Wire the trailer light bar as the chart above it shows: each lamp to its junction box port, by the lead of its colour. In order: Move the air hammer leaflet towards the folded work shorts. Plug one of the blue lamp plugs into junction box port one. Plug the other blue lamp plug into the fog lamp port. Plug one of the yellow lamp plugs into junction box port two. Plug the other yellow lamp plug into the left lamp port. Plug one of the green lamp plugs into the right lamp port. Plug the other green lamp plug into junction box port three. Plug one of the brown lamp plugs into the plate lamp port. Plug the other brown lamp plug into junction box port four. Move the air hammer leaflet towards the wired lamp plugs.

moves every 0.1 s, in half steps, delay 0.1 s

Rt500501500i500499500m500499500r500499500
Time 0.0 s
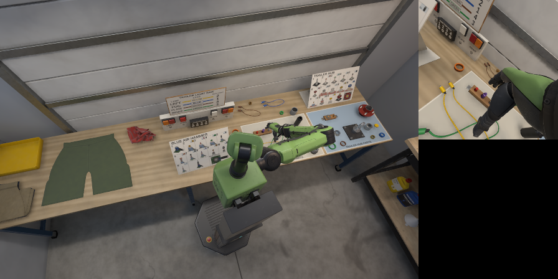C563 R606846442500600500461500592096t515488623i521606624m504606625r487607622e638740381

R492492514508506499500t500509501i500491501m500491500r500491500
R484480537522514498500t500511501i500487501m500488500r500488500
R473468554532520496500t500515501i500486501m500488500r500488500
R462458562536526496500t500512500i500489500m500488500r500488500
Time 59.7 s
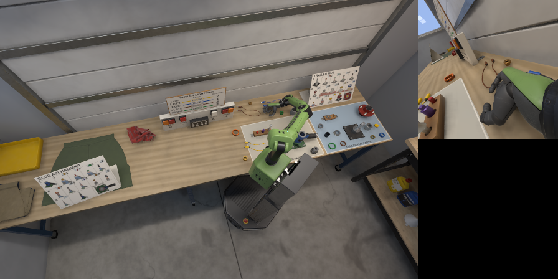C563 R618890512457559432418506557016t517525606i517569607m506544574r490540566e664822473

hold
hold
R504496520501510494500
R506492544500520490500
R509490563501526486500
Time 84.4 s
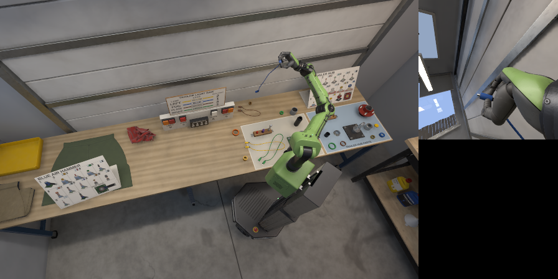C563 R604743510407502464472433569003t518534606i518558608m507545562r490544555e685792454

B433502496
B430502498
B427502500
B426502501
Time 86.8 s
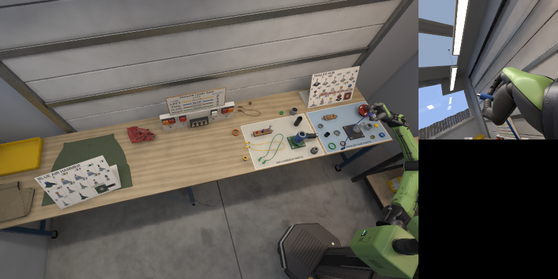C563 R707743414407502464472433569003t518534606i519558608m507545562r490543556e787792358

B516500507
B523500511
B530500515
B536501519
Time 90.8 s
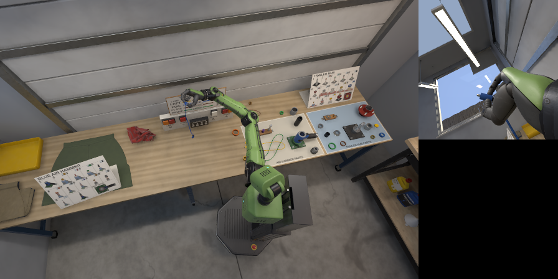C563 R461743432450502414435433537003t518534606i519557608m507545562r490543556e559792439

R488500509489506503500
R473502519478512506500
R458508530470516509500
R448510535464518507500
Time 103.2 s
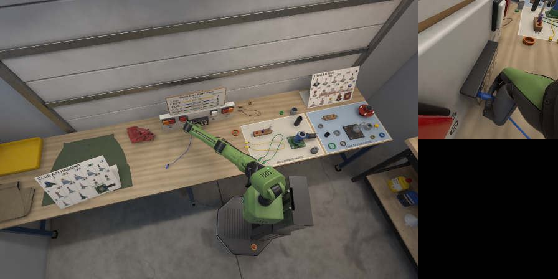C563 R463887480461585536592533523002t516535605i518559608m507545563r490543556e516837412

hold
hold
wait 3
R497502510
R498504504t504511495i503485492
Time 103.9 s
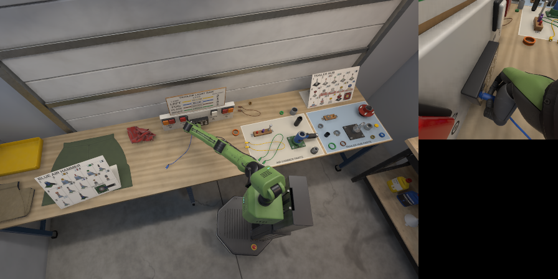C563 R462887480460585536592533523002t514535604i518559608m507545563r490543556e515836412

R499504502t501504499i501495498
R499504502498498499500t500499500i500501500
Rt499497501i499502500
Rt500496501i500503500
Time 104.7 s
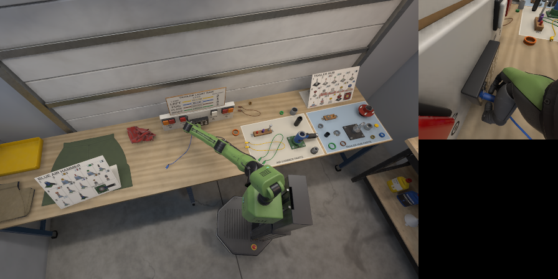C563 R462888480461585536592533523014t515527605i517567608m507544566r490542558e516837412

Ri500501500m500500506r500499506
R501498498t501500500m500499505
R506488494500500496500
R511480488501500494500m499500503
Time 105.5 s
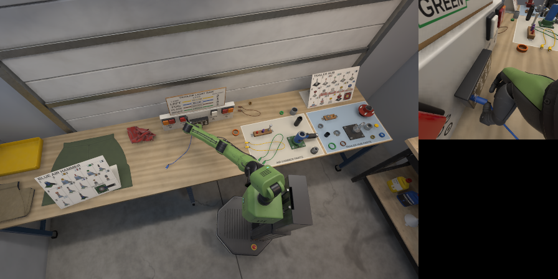C563 R466882476466587537594526523017t517525606i517569607m506543574r490540566e519839413

R512490475507490495500
R512492479510488499500
R509494484512486500500
R505496487511486501500
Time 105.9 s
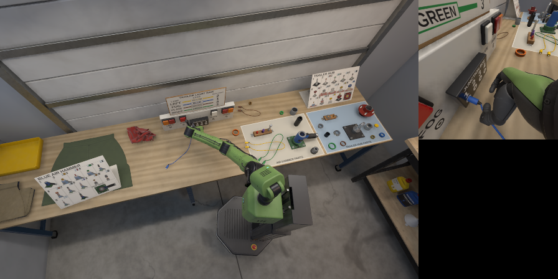C563 R468880471466585540592522532017t517525606i517569607m506543575r490540566e526844413

R504496489509486500500
R502498488507488499500
R502498488506490501500
R501498489504492500500
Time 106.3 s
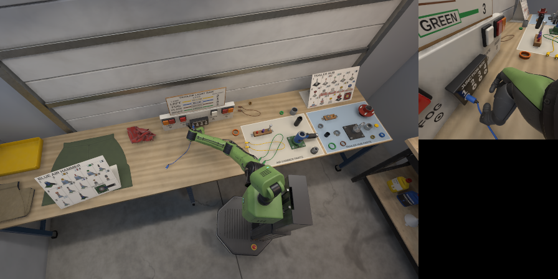C563 R469879468462583541589520542017t517525606i517569607m506543575r490540566e532847414

R501498494
hold
hold
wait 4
R500492500e502494501
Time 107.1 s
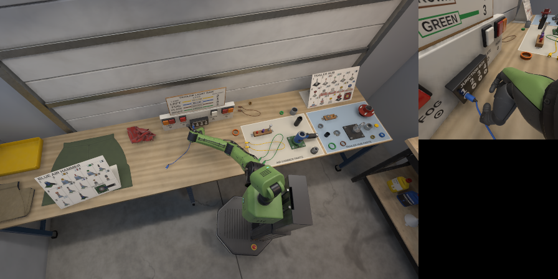C563 R469879467461582542587520544017t517525606i517569607m506543575r490540566e534848414

R500476500e502478501
R500460500502500501500e502462501
R501448498e502454501
R501444498e499452502
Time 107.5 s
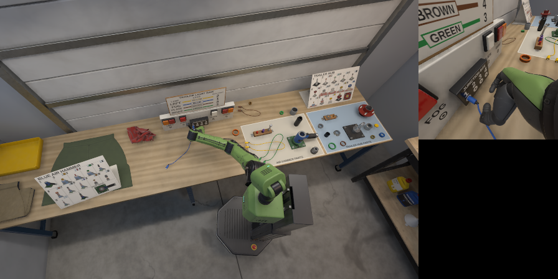C563 R469873467460582542587520545017t517525606i517569607m506543575r490540566e534844414

R500448500e499454502
R500458500e500458500
R500460500e500458500
R500458500e500458500
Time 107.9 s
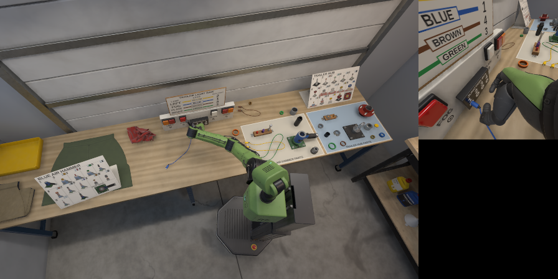C563 R469862467460582542587520545017t517525606i517569607m506543575r490540566e534834414

R500462500e500460500
R501472498e502464496
Re502478496
R500498500
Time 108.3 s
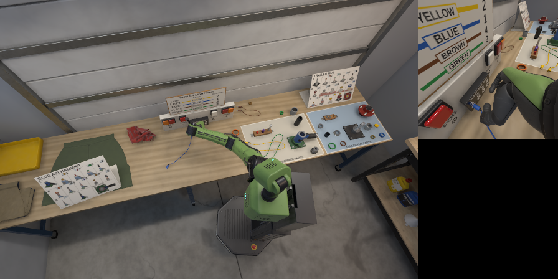C563 R469856467460582542587520545017t517525606i517569607m506543575r490540566e534826414

hold
hold
hold
B500500501
B502500509
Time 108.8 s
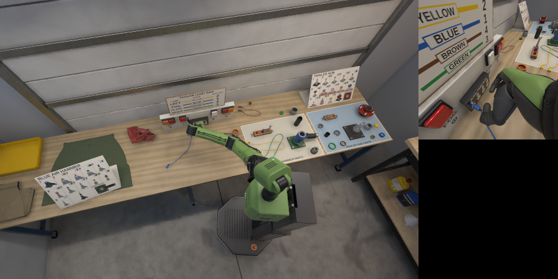C563 R469856467460582542587520545017t517525606i517569607m506543575r490540566e534825414

B506500522
R497500498 B511500537
B515501551
R495500497500500500500 B518501562
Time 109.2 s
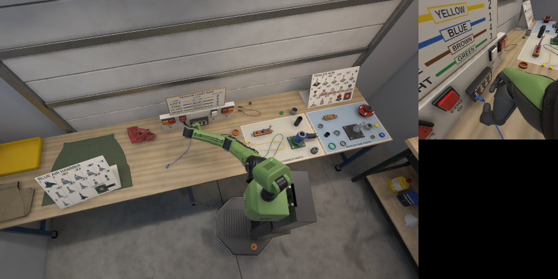C563 R459855461458581540585520549017t517525606i517569607m506543575r490540566e526825412

R498500496 B520501569
B521501574
B522502576
B522502575
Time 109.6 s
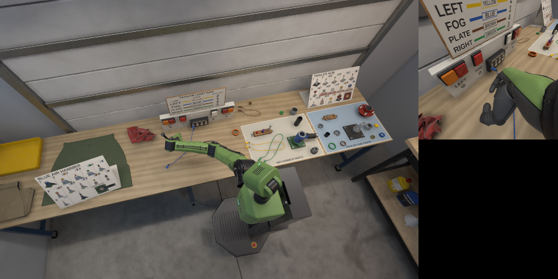C563 R423856435451581530573520565017t517525606i517569607m506543575r490540566e499825400

B520501569
B518501560
B515501551
B511501539
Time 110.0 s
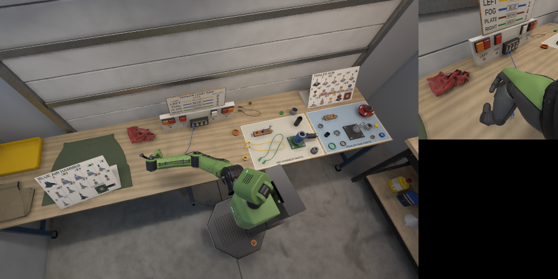C563 R392856401446582520559520578017t517525606i517569607m506543575r490540566e474825382

B507500524
R502498503
R503498505500500500500
hold
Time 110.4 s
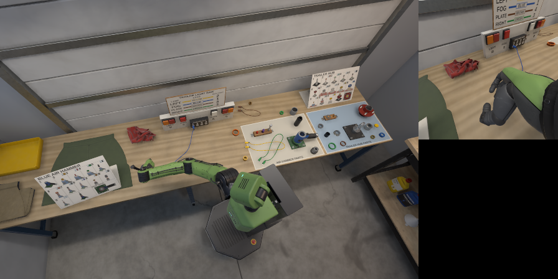C563 R382856386444582516552520583017t517525606i517569607m506543575r490540566e465825374

hold
hold
hold
hold
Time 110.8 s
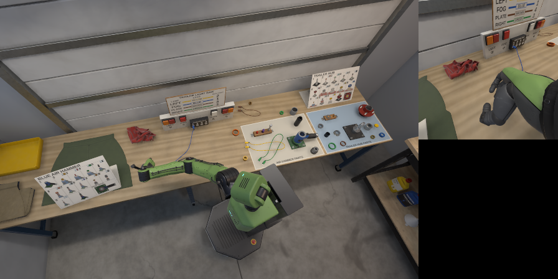C563 R382855387444582516552520583017t517525606i517569607m506543575r490540566e466825374

R500502504
R499514522505494504500
R496530544511488507500
R496536565517480509500
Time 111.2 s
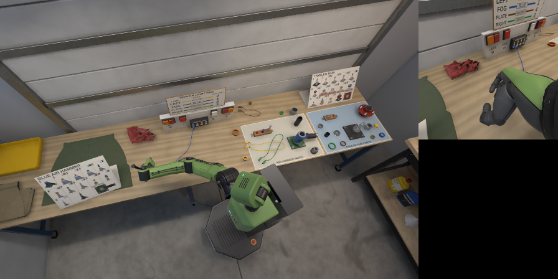C563 R382857388443581516551519584017t517525606i517569607m506543575r490540566e467825376

R497536578519476509500
R499534582522470510500
R502532578522464510500
R504528570521460508500
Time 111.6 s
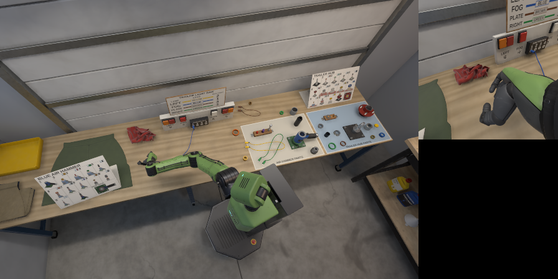C563 R381864404436575516535510593017t517525606i517569607m506543575r490540566e475824386

R508524560519458505500
R510522549517456502500
R514522540515454498500
R517522529511450496500
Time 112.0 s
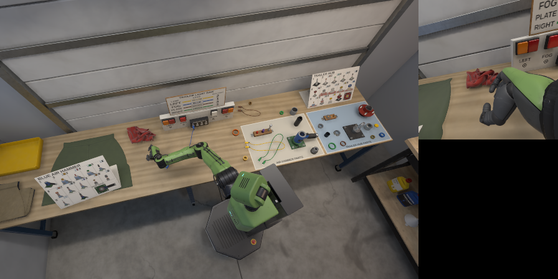C563 R382870416429571505505497600017t517525606i517569607m506543575r490540566e485817399

R522522517508450493500
R530522508506450490500
R535526500503448485500
R543528491501448481500
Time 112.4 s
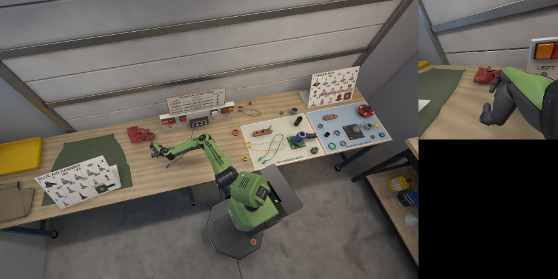C563 R387874420435575485469492595017t517525606i517569607m506543575r490540566e490806408

R552528486497450479500
R561528481494450474500
R566526478491452473500
R566524475491458473500
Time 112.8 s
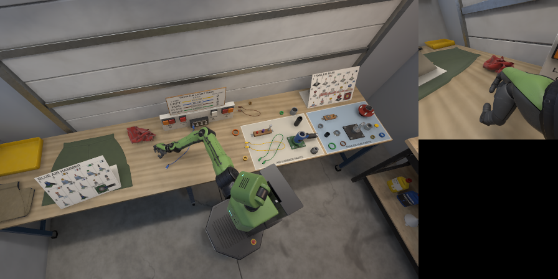C563 R398881417457582463436500577017t517525606i517569607m506543575r490540566e491795413

R565520476491464473500
R561516481490470476500
R554510485491474477500
R544508488493480481500
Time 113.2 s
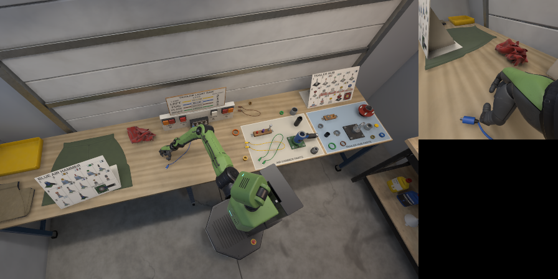C563 R413886412485585450419519556017t517525606i517569607m506543575r490540566e488787414

R535504489494484485500
R521502492
hold
hold
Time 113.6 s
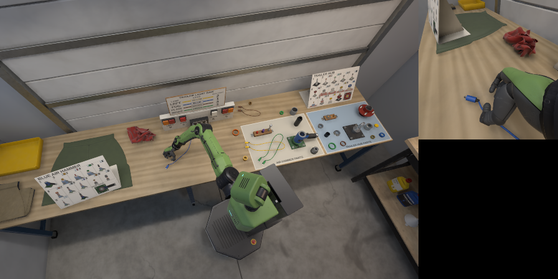C563 R421887409499583445416530546017t517525606i517569607m506543575r490540566e486784414

R500498500502500499500
hold
R500500500500500500500
R502500499
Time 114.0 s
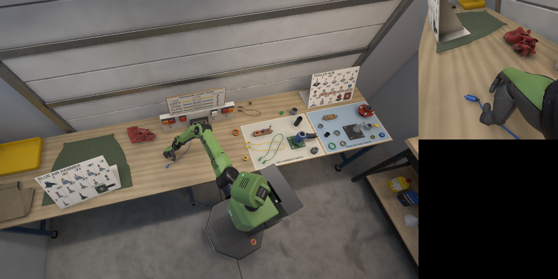C563 R421887409500584445416530546017t517525606i517569607m506543575r490540566e486783414

hold
R498498497
R492498482
R487498466502498503500
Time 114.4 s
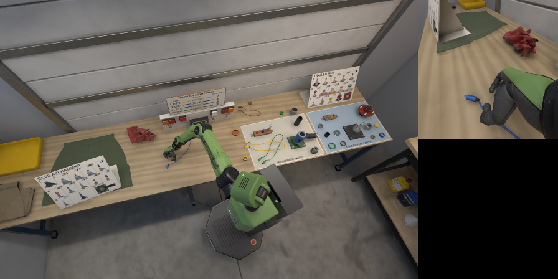C563 R421887409500583445416530545017t517525606i517569607m506543575r490540566e486784414

R484502461505498509500
R487508466509498516500
R492512475508498518500
R494516482508498518500
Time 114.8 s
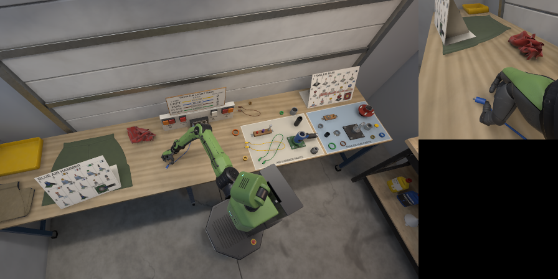C563 R417888402496585448414523545017t517525606i517569607m506543575r490540566e487785414

R496518489507498517500
R498520492506498515500
R497522495507500512500
R498522497506500510500
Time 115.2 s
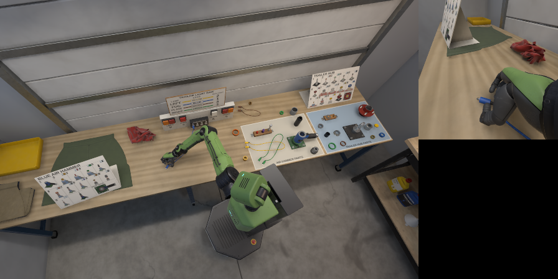C563 R416891400486587453411510545017t517525606i517569607m506543575r490540566e494794414

R499520498505500509500
R499520498502500508500
R499518498501500506500
R501514497502500503500
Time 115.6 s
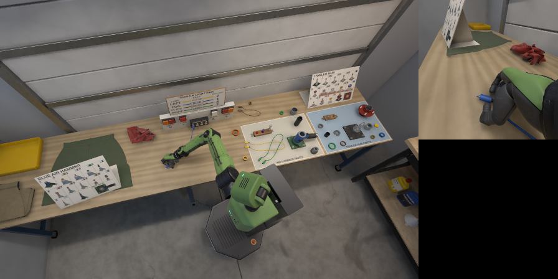C563 R416896399480587456411502545017t517525606i517569607m506543575r490540566e500803413

hold
R500502500
hold
Rt500505500i500495500
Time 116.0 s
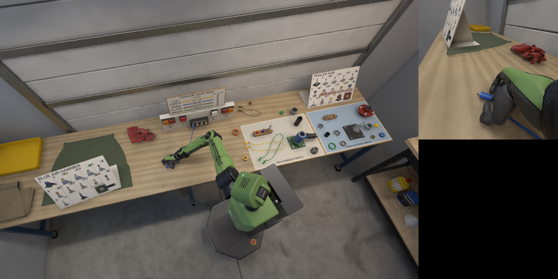C563 R416897399479588457411500545016t517525606i517569607m506543575r490540566e501806412

hold
hold
Ri500495500
hold
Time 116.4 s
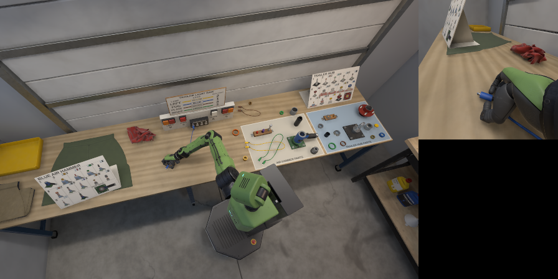C563 R416897399479588457411500545010t517529606i518565607m506543574r490540566e501806412

Rt500501500i500495500
R500502500500500500500t500503500i500495500
hold
Rt500504500i501495500
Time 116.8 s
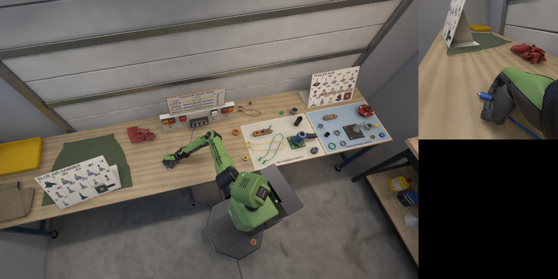C563 R416897399478588457411500545007t517530606i518561608m506543574r490540566e501806412

Rt500500499i500499500
Rt500502499i500497498m500500498r500501498
Rt501505498i501495497m500500497r500500497
Rm500500497r500500497
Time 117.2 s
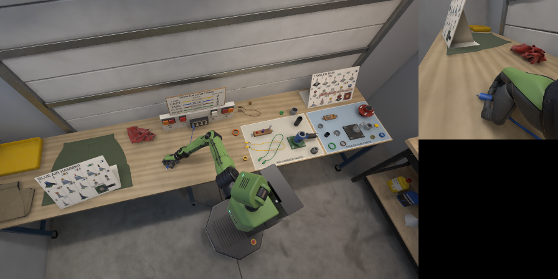C563 R416897399478588457411500545004t518532606i518558608m506543574r490540566e501806412

Rt500506498i501494498m500500497r500500497
Rm500500497r500500497
Rm500500497r500500497
Rm500500497r500501497
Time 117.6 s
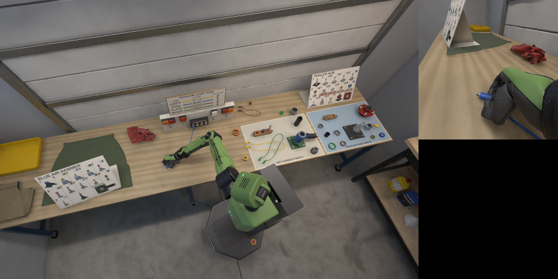C563 R416897399478588457411500545003t518533606i519558607m507543570r490540562e501806412

R500496500499500498500t501510495i502489494m500500497r500501497
R501484502497500495500t501516491i503484490m500500497
R499472503495500491500i503485491m500500497r500501498
R498464504496502489500t501510495i502489494m500500497r500501498
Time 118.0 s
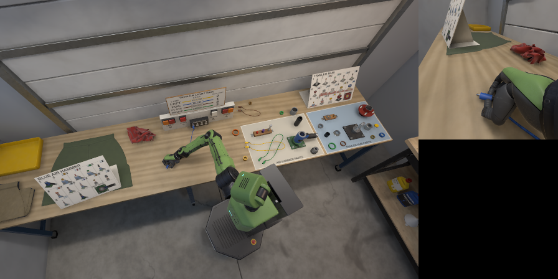C563 R416896399480587456411502545002t518534606i518558607m507543566r490541558e500804412

R488464519505510488500t501507497i501492496m500501498
R472466544517522493500r500501499
R467472566528532500500m500501499
R476478577535536505500
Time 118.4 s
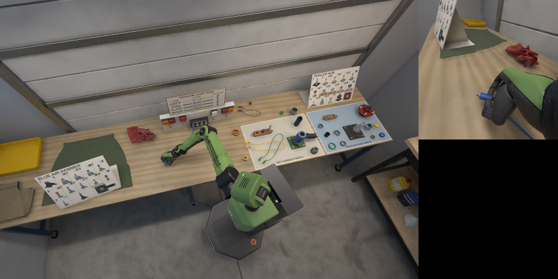C563 R414890402483589458414507550002t517534606i518558608m507544563r490542556e492791414

R496482584536538507500t501509495i501490494
R513484585536538507500t502511494i502488493
R528486583538538506500t502513493i503487492
R541486582538538506500t502515492i503485491
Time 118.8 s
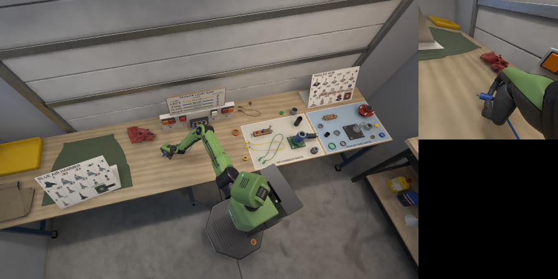C563 R411885423472596490432488572002t518534606i518558608m507545563r490543556e489787414

R553482583536540507500t502516491i503484490
R560478578536540507500t502517490i504483489
R568474572538538506500
R569468566538538506500
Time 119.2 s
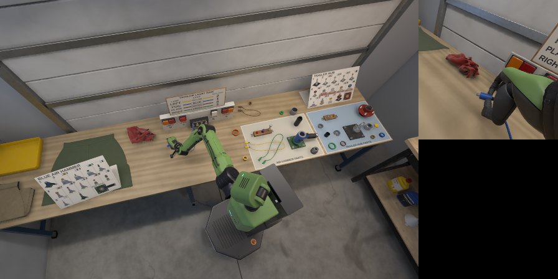C563 R421882441470592524456464582002t518534606i518557607m507545563r490543556e491789415

R569460559538538506500
R572454551539538507500
R568448541537534508500
R563446533536530509500
